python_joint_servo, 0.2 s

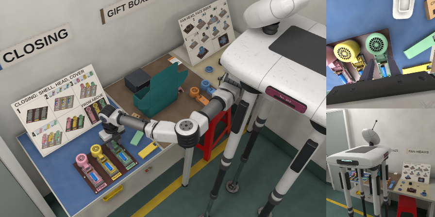R joints -98 90 100 85 -90 -83 -160, 556 476 59, -4 1 -100, -13 -99 0, 37. Torso joints 666. Base. Camera -152 931 1283, 43 -49 -76, -74 -67 1
arm.servo_j([-1.705, 1.573, 1.739, 1.485, -1.569, -1.441, -2.792])
arm.gripper.move(0.037)
torso.move(0.666)
base.move(0.000, 0.000, 0.000)

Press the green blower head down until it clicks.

arm.gripper.move(0.004)
